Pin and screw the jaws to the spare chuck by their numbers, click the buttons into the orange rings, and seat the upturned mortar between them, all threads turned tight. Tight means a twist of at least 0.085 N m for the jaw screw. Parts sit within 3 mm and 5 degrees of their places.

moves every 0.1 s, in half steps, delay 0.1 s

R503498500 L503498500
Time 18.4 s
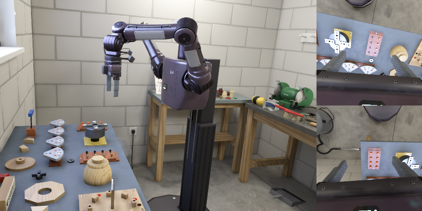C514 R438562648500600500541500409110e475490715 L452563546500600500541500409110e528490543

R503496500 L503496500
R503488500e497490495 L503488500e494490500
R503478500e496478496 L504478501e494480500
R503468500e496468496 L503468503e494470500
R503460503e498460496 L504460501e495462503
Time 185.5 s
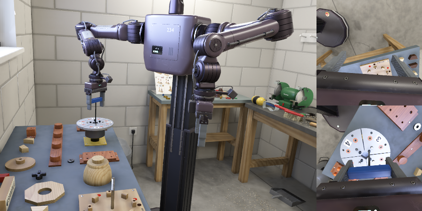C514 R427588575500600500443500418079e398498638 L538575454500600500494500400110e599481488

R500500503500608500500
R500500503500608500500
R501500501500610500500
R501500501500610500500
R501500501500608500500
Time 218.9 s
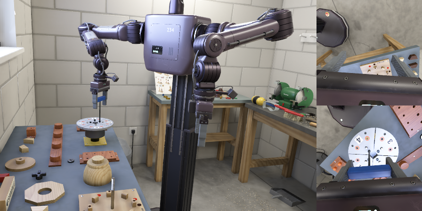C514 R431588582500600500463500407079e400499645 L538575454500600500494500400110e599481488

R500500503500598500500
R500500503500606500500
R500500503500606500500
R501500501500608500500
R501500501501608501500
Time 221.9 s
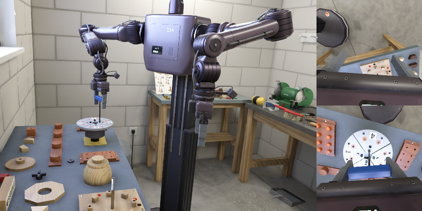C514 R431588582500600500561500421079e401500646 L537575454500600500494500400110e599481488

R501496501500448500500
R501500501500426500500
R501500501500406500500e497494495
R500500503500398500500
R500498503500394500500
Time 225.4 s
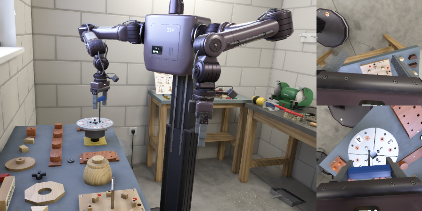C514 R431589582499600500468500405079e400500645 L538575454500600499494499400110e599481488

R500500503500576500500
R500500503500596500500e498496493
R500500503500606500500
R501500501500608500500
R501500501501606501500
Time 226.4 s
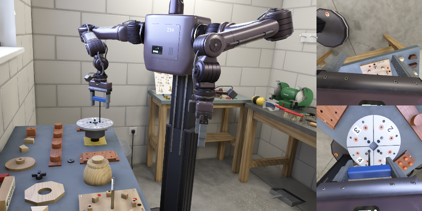C514 R431589582500600500419500559079e401500645 L538575454500600499494500400110e599481488

R500500503500608500500
R501500501500608500500
R501500501500608500500
R501500501500606500500
R500500503500606500500
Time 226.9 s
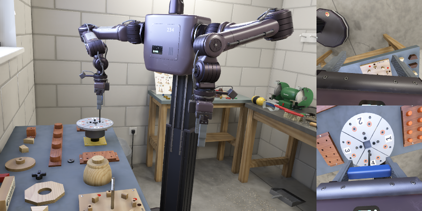C514 R431589582500600500509500600079e401500645 L538575454500600500494500400110e599481488

R500500503500608500500
R501500501500608500500
R501500501500608500500e497496495
R500500503500608500500
R500500503499608499500
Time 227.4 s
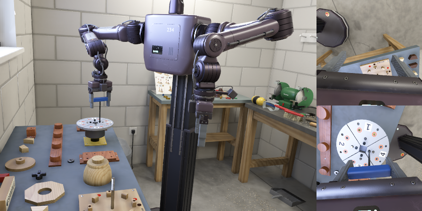C514 R431589582500600500590500544079e401500646 L538575454500600500494500400110e599481488

R500500503500608500500
R501500501500608500500
R501500501500608500500
R501500501500602500500
R500500503500584500500
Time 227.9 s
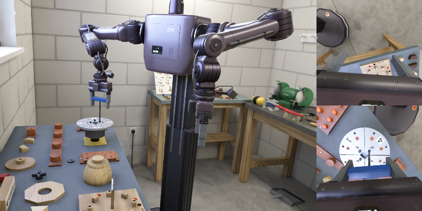C514 R431589582500600500584500446079e401501645 L538575454500600499494499400110e599481488

R500500503500560500500
R500498503500534500500
R500494503500510500500
R500490503499490501500
R500486503499474501500
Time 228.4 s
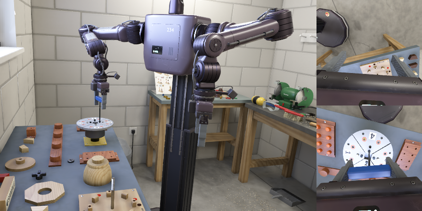C514 R431589582500600500558500418079e401501646 L537575454500600500494500400110e599481488

R501490501500462500500
R501496501500448500500e497494495
R501500501500426500500
R501500501500406500500
R501500501500398500500
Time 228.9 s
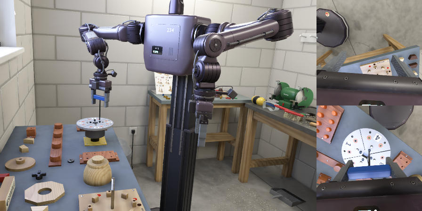C514 R431587582500600499587500451079e401500646 L538575454500600500494500400110e599482488

R500498503500396500500
R500498503500394500500
R501500501500394500500
R501500501500396500500
R501498501500396500500e496496496
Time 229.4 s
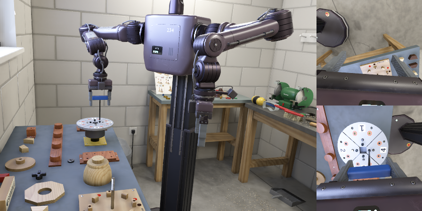C514 R431587582501600500588500547079e401500646 L538575454500600499494499400110e599482488

R500498503500394500500
R500498503499394501500
R502500504499394501500
R502500504500394500500
R501498501500394500500
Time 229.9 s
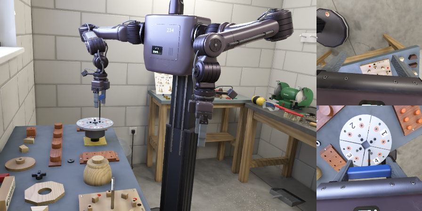C514 R431587582500600500508500600079e401500646 L537575454500600500494500400110e599482488

R501498501500394500500e497494489
R500500503500396500500
R499500501500396500500
R500500503500394500500
R501498501500394500500
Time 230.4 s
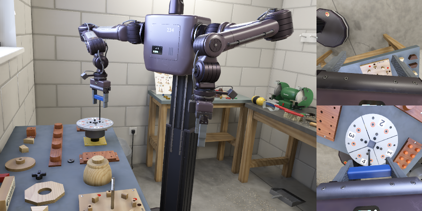C514 R431587582500600501414500552079e400499645 L537575454500600500494500400110e599481488

R501498501500394500500
R500498503500396500500
R500498503499396499500
R500500503499394499500e501494499
R502500504500394500500
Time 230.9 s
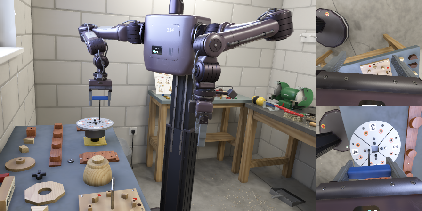C514 R431587582500600501407500465079e401500645 L538575454500600500494500400110e599481488

R501498501500398500500
R501500501500418500500
R501502501500442500500
R500504503500468500500
R500506503
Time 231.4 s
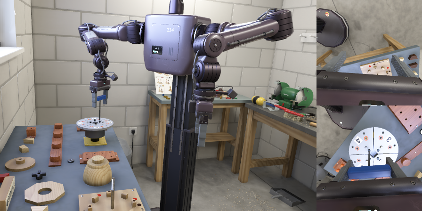C514 R431587582499600500463500407079e400499645 L538575454500600500494500400110e599481488

R500508503500498500500
R500506503
hold
R501500501
hold
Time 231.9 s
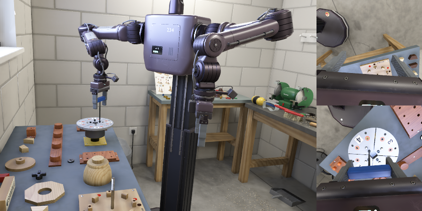C514 R431589582500600500468500405079e400499645 L537575454500600500494500400110e599481488

hold
R500500503500522500500
R500500503500550500500
R500500503500576500500
R500500503500596500500
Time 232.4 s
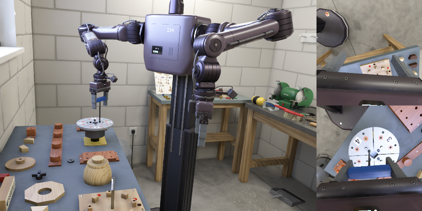C514 R431589582500600500451500413079e400500645 L538575454500600500494500400110e599481488

R500500503500606500500
R501500501499608501500e497496495
R503500503499608501500
R501500501500606500500
R500500503500608500500
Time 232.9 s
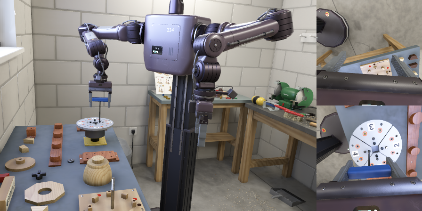C514 R431589582500600500400500502079e400500645 L538575454500600500494500400110e599481488

R500500503500608500500
R500500503500606500500
R501500501500608500500
R501500501500608500500
R501500501500608500500e497496497
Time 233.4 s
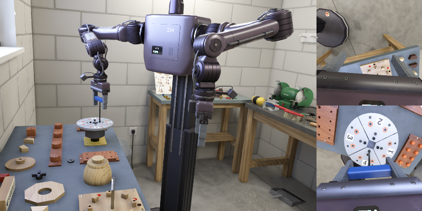C514 R431589582500600500450500587079e401501645 L538575454500600499494499400110e599481488

R501500501500608500500
R501500501500606500500
R500500503500608500500
R500500503500608500500
R500500503500606500500
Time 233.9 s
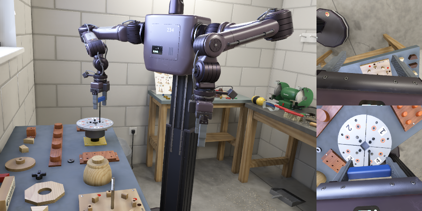C514 R431589582501600500549500587079e401500646 L538575454500600500494500400110e599481488

R500500503500606500500
R500500503500608500500
R501500501500608500500e496496496
R501500501500608500500
R501500501500608500500
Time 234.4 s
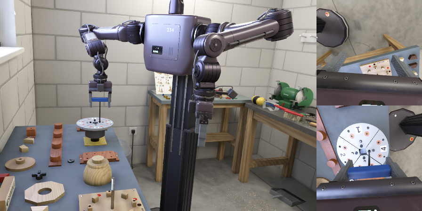C514 R431589582500600499599500514079e401500646 L538575454500600499494499400110e599481488

R500500503500608500500
R500500503500604500500
R500500503500584500500
R500500503500560500500
R500498503500532500500
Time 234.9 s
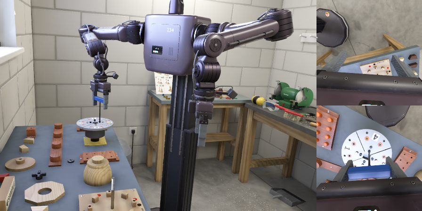C514 R431589582500600500565500424079e401501646 L538575454500600500494500400110e599481488

R500494503
R500490503500490500500
R501486501499476501500
R501490501499462501500
R501496501500448500500
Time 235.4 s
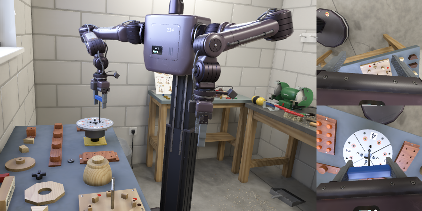C514 R431587582500600500565500424079e401500646 L537575454500600500494500400110e599481488

R501500501500426500500
R501500501500406500500e497496497
R500500503500398500500
R500498503500396500500
R503498503500394500500
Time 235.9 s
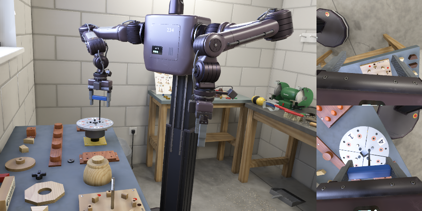C514 R431587582500600499600500498079e401500646 L537575454500600500494500400110e599481488

R503498503500394500500
R501500501500396500500
R500500503500396500500e497496495
R500498503500394500500
R501498501499394501500
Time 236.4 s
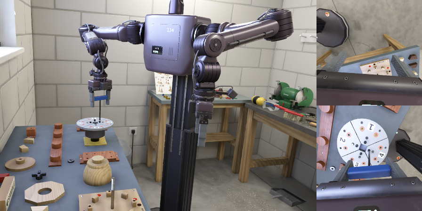C514 R431587582501600500555499583079e401500646 L538575454500600500494500400110e599482488

R501500501499396501500
R500500503500396500500
R500498503500394500500
R500498503500394500500
R500500503500394500500e497494495
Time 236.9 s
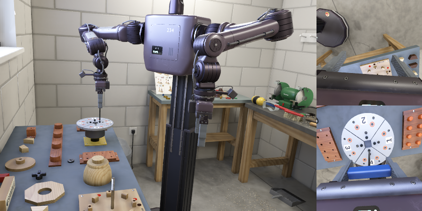C514 R431587582500600500459500591079e401500645 L537575454500600499494499400110e599482488

R500500503500396500500
R501498501500396500500
R501498501500394500500
R500498503500394500500
R500500503500394500500
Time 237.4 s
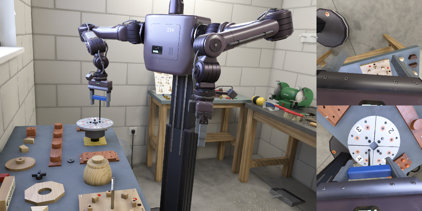C514 R431587582500600501403500524079e400499645 L537575454500600500494500400110e599481488

R500500503499396499500
R501498501499396499500
R501498501500394500500
R501500501500398500500e497494492
R500502503500418500500
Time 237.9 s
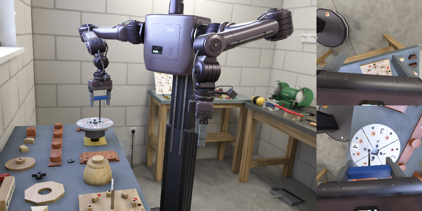C514 R431587582500600500435500424079e400499645 L538575454500600499494499400110e599481488

R500502503500442500500
R502504504500468500500
R500506503
R500506503
R501506501500500500500
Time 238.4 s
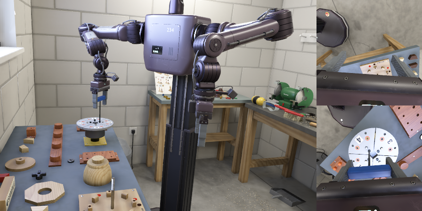C514 R431588582500600500467500405079e401499645 L538575454500600499494500400110e599481488

hold
hold
R500500503500522500500
R500500503500550500500
R500500503500576500500
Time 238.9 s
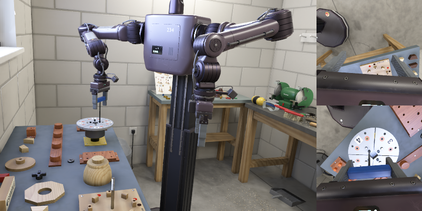C514 R431589582500600500461500408079e400499645 L538575454500600500494500400110e599481488

R500500503500596500500
R500500503500606500500
R500500503500608500500
R501500501500608500500
R501500501500608500500e498496490
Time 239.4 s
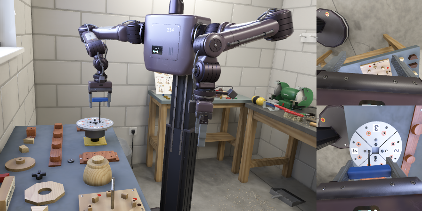C514 R431589582500600500402500482079e401500645 L538575454500600500494500400110e599481488

R503500503500608500500
R503500503500608500500
R501500501500608500500
R500500503500606500500
R500500503500606500500
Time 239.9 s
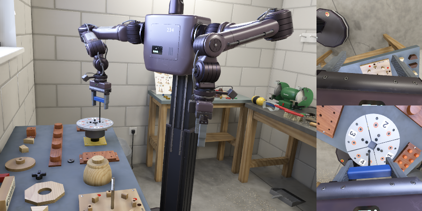C514 R431589582500600501427500568079e400500645 L537575454500600500494500400110e599481488

R501500501500608500500
R501500501500608500500
R501500501500608500500
R500500503500608500500
R500500503500608500500e498496496
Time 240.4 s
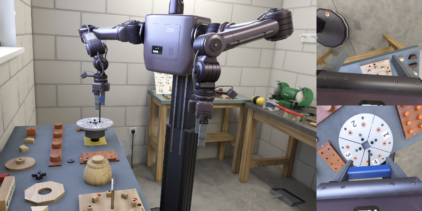C514 R431589582500600500520500598079e401501646 L537575454500600499494499400110e599481488

R500500503500606500500
R500500503500608500500
R500500503500608500500
R500500503500608500500
R500500503500608500500
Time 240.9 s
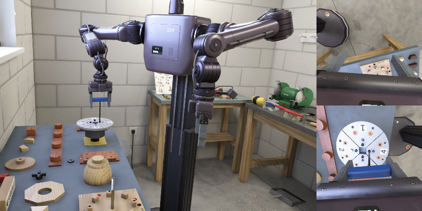C514 R431589582500600499594500534079e401500646 L538575454500600500494500400110e599481488

R500500503500608500500
R500500503500606500500
R500500503500604500500e497496492
R500500503500584500500
R500500503500560500500
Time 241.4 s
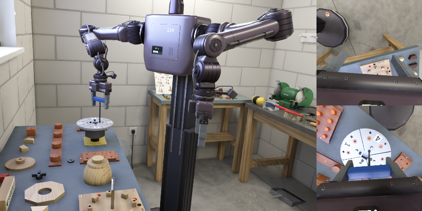C514 R431589582500600499573500432079e401500646 L538575454500600500494500400110e599482488

R500498503500534500500
R501494501500508500500
R501490501500488500500
R500486503500476500500
R500490503500464500500
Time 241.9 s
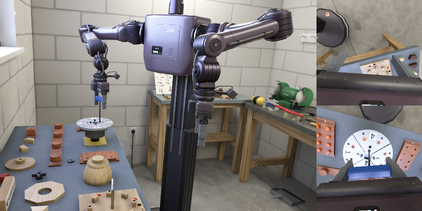C514 R431588582500600500561500420079e401500646 L537575454500600499494500400110e599482488

R501496501500448500500
R501500501500426500500
R501500501500406500500
R501500501500398500500
R503498503500394500500
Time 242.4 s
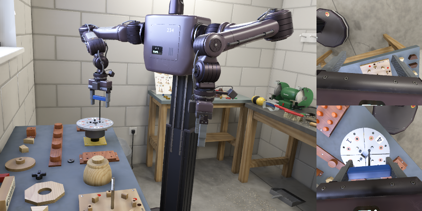C514 R431587582500600500598500478079e401500646 L537575454500600500494500400110e599482488

R502498504499394501500
R500500503499396501500
R500500503500396500500e498496493
R501498501500394500500
R500498500500394500500
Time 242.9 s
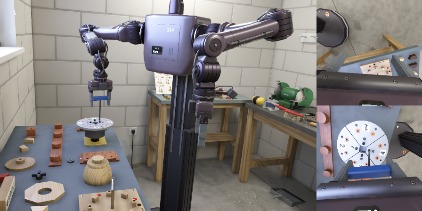C514 R431587582500600500578500563079e401500646 L538575454500600499494499400110e599481488

R500500503500394500500
R500500503500396500500
R500498503500396500500
R503498503500394500500
R501498501500394500500e495494493
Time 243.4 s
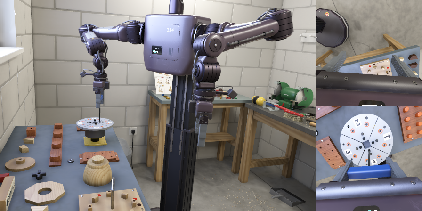C514 R431587582500600500488500599079e401500646 L537575454500600500494500400110e599481488

R500500503500396500500
R500500503500396500500
R500498503499394499500
R501498501499394499500
R501500501500394500500
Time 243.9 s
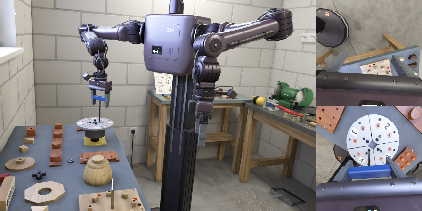C514 R431587582500600501410500543079e401500645 L537575454500600500494500400110e599481488

R500500503500396500500
R500498503500394500500
R501498501499394501500e498496496
R501498501500396500500
R500500503500398500500
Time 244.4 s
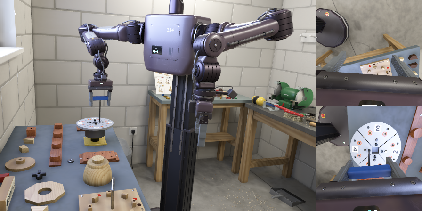C514 R431587582499600500421500438079e400499645 L537575454500600500494500400110e599481488

R500502503500416500500
R500502503500440500500
R501504501500468500500
R501506501
R500506503
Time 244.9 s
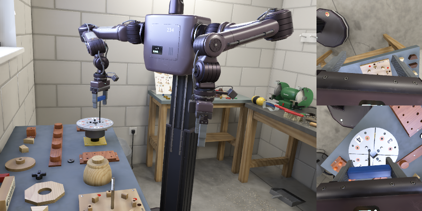C514 R431588582499600500467500406079e400500645 L537575454500600499494499400110e599481488

R500506503
hold
hold
R500500503500524500500
R500500503500550500500
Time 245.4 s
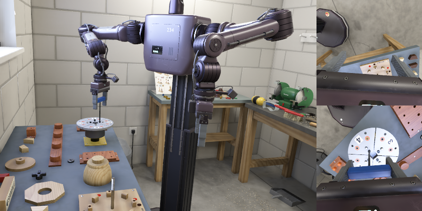C514 R431589582499600500465500406079e400500645 L538575454500600499494500400110e599481488

R500500503500578500500
R500500503500598500500e498496490
R500500503500608500500
R500500503500610500500
R500500503500610500500
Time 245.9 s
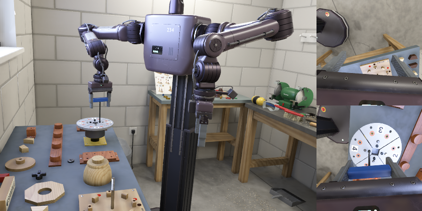C514 R431589582500600501411500455079e400500645 L538575454500600500494500400110e599481488

R501500501500610500500
R501500501500610500500
R501500501500610500500
R501500501500610500500
R501500501500610500500
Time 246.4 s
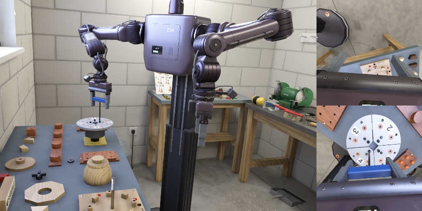C514 R431589582501600501423500563079e401501645 L537575454500600499494499400110e599481488

R501500501500610500500e497494497
R501500501500610500500
R501500501500610500500
R501500501500610500500
R500500503500610500500
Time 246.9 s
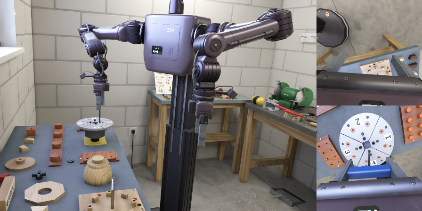C514 R431589582501600500516500599079e401500645 L538575454500600500494500400110e599481488

R500500503500610500500
R501500501500610500500
R501500501500610500500
R500500503500610500500
R500500503500610500500e498498496
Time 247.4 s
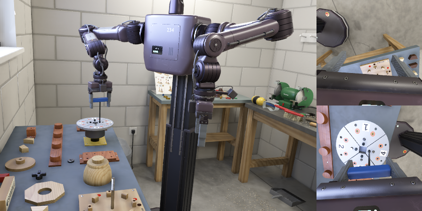C514 R431589582500600500590500545079e401501646 L538575454500600499494499400110e599481488

R500500503500610500500
R500500503500608500500
R500500503500588500500
R500500503500564500500
R500500503500536500500
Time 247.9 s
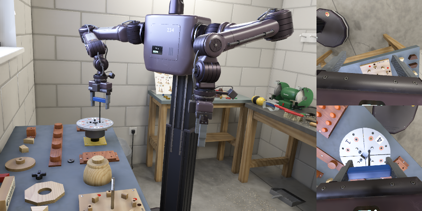C514 R431589582500600500585500447079e401501646 L538575454500600500494500400110e599481488

hold
R500500503500506500500
hold
hold
hold
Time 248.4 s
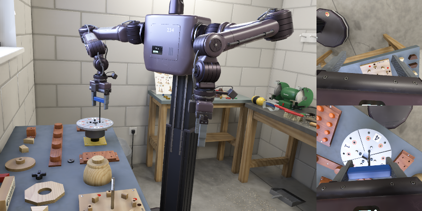C514 R431589582500600500580500439079e401501646 L538575454500600500494500400110e599481488

hold
R500500503500488500500
R500498503500474500500
R500490503500478500500
R500480503500484500500
R501480501499468501500
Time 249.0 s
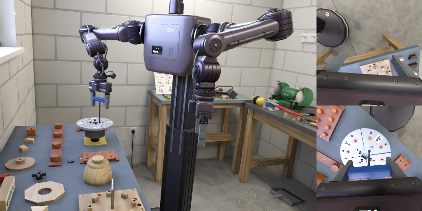C514 R431588582500600500587500451079e401501646 L537575454500600500494500400110e599481488

R501486501499444501500
R500490503500420500500
R497492503500404500500
R496492504500396500500e499490501
R496492504500394500500
